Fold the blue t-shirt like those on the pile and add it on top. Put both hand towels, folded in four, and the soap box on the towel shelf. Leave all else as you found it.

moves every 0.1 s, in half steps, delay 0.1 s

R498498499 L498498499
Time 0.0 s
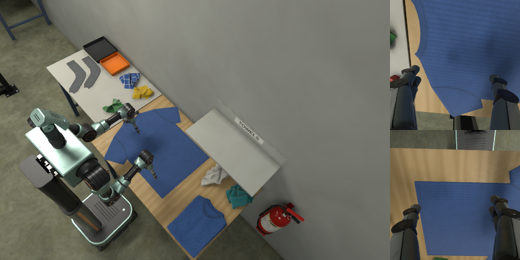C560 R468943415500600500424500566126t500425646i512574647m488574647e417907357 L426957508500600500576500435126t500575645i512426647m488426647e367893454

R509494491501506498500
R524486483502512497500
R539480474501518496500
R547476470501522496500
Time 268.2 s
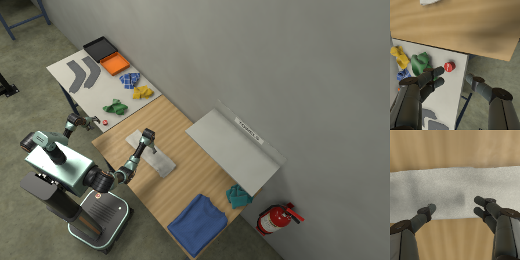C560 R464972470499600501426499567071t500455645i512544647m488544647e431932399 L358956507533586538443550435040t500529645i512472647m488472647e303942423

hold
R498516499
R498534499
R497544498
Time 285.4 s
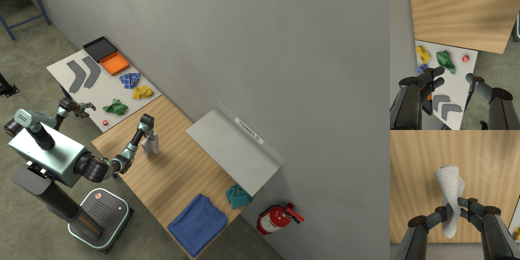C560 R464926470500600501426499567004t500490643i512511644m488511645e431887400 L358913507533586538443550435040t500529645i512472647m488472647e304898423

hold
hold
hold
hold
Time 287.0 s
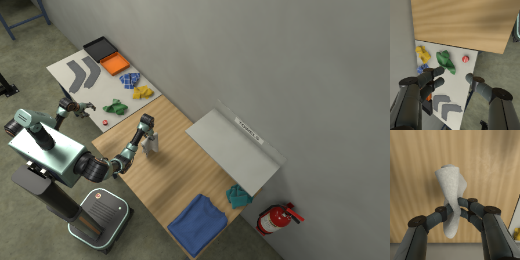C560 R464926470499600501426499567004t500490643i512511644m488511645e431887400 L358913507533586538443550435040t500529645i512472647m488472647e304898423

R495456524513494517500m500478489 L490504493499498502500
R494456523513494519500t500526484i500479490 L491504491
R494452525515494521500 L490504490
R494448525515494521500 L490504490500498500500
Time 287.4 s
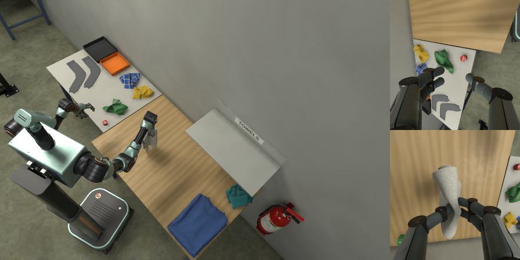C560 R462917476486599509424483563004t500490643i512511645m488512645e436885402 L356914506532587538443549434040t500529645i512472647m488472647e302898422

R493444527515494523500 L487504491
R491438530517492524500 L487504491499498502500
R491432533519492528500 L485506489
R489430532521492530500 L485508489497498500500
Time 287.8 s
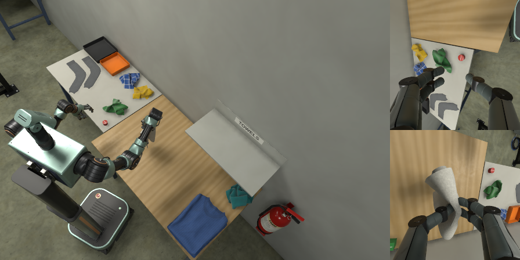C560 R460905482469593519426464556004t500491642i512512645m488512645e443880405 L354915504531587538444549433040t500529645i512472647m488472647e299897420

R489424532522490531500 L484508488497498500500
R487420532522490531500 L484506488499498502500
R487416532520492527500 L483508486499498502500
R485414531516494522500 L482508487499498502500
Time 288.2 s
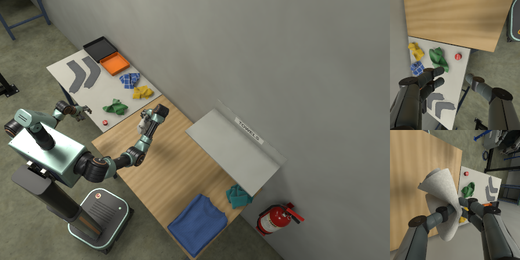C560 R457889490448580529433440544003t500492642i512512645m488512646e451874408 L351917502529588537444547432040t500529645i512472647m488472647e294897419

R483412530513494517500 L484508488499498502500
R483408530511496515500 L482508487497498500500
R482410529509496514500m500476488 L482508487497498500500
R483412527509496514500 L484508488499498502500
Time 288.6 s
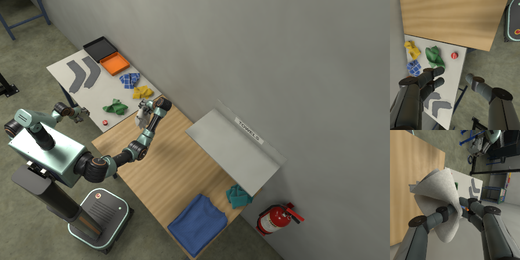C560 R454871497437570534440429537003t500492641i512512646m488513646e455866414 L347919500528589536445546430040t500529645i512472647m488472647e290896417

R485416524511496513500 L484508488499496502500
R488420521509496511500i500477488 L485506489
R487424518509496511500t500523486 L485506489499498502500
R487426518509496511500 L485506489
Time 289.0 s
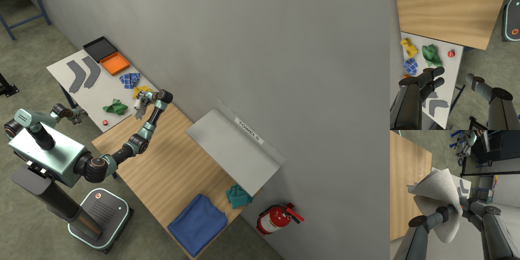C560 R451853503430562536446422530003t500493641i512512646m488513646e456856420 L344921498527590536446544429040t500529645i512472647m488472647e285895415

R487434515507498510500 L487506491497498500500
R488436513506498509500 L490506490
R490442510507498507500 L490504490
R491444509507498507500 L490502493
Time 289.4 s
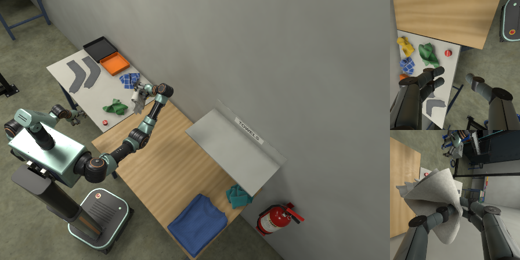C560 R448839506425555537451417526003t500493641i512512646m488513646e457848424 L342923496526590535447543427040t500529645i512472647m488472647e281893414

R491446506507498507500 L490502493499498502500
R492452504505498506500 L491504491
R494470501
hold
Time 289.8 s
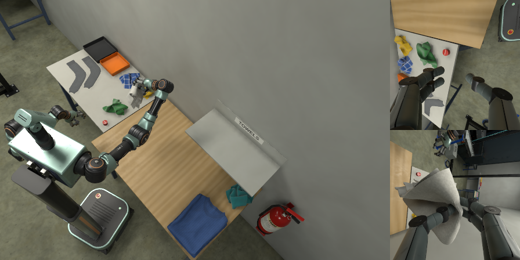C560 R446829508422550538455414522003t500493641i512512646m488513646e457841427 L340924495525591534447542427040t500529645i512472647m488472647e279892414

hold
R500498497
hold
hold
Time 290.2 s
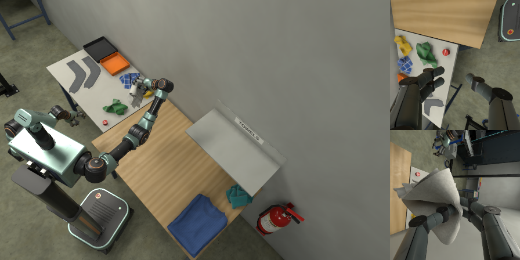C560 R446829508422550538455414522003t500493641i512512646m488513646e457841427 L340924495525591534447542427040t500529645i512472647m488472647e279892414

hold
hold
hold
hold
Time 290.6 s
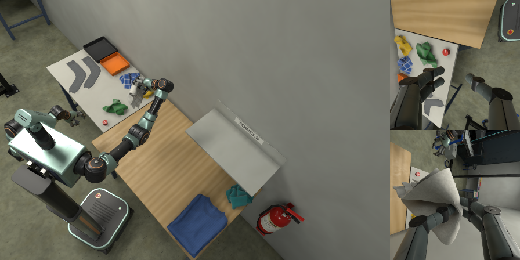C560 R446829508422550538455414522003t500493641i512512646m488513646e457841427 L340924495525591534447542427040t500529645i512472647m488472647e279892414

hold
hold
hold
hold
hold
